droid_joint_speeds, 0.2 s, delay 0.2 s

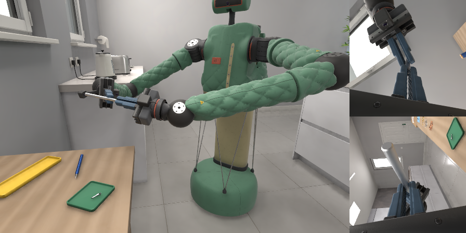R joints 53 36 -49 91 -68 26 -150, 950 -66 195, 49 87 -3, 13 -10 -99, 8. L joints 83 36 -98 86 41 28 83, 943 -21 191, 34 -93 13, 74 18 -65, 5. Torso joints 600. Camera 1354 505 348, -77 -56 -31, -59 81 -1

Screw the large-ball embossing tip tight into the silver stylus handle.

[0.01, 0.00, 0.00, 0.00, 0.00, 0.00, 0.01, 1.00, -0.26, 0.00, 0.40, 0.01, -0.67, -0.11, -1.55, 1.00, -0.004]
